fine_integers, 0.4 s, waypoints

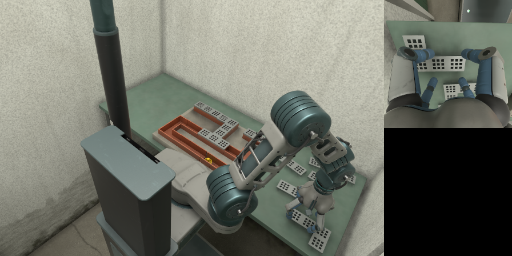R 301 -343 47, 0 1 -100, 69 73 1, 87, tips 0 -53 157, 53 0 157, 0 53 157, -53 0 157. Base. Camera -361 -329 857, 59 47 -66, 66 -75 6
30093,-34333,4658,-11594,-29157,-129,8709,0,-5327,15726,5302,0,15738,0,5281,15729,-5302,0,15731,0,0,0

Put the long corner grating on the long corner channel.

30100,-34641,4162,-11493,-29226,-22,8762,0,-5321,15728,5338,0,15742,0,5269,15755,-5276,0,15719,0,0,-3
